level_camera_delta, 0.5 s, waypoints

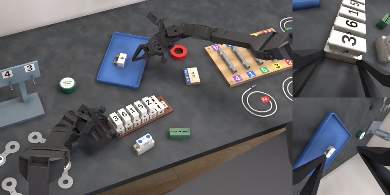R 13 1206 1158, -74 67 4, -50 -52 -69, 66. L -74 1290 918, 58 72 39, 56 0 -83, 65. Camera 1309, 2 78 63, 100 -3 0

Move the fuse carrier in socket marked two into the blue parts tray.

R536491434418553487500 L500500500500500500494
